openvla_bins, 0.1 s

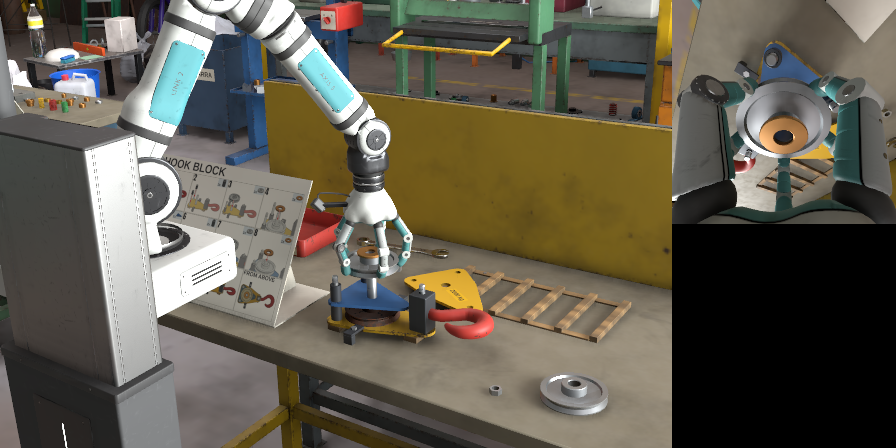R 68 71 1776, 4 93 36, 81 -24 53, 96, tips 0 -59 146, 54 -18 146, 32 44 146, -32 44 146, -53 -17 146. Base. Camera 833, -4 -93 -35

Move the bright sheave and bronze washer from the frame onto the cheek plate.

137 120 132 128 134 130 131 128 128 128 128 128 128 128 128 128 128 128 128 128 128 128 128 128 128
